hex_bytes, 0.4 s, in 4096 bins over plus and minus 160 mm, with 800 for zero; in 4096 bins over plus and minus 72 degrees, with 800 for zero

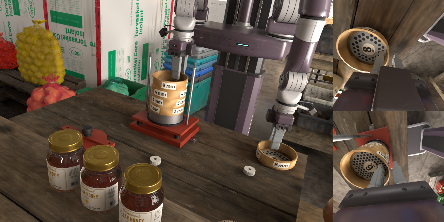R 68 281 909, 0 100 0, 52 0 86, 28. L 408 450 776, 0 100 1, 18 -1 98, 28. Base. Camera 1241, 4 42 90, 100 -9 0

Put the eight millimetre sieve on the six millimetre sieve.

800800800800800800B4580180080A7FA7FE7FFFF2800800800
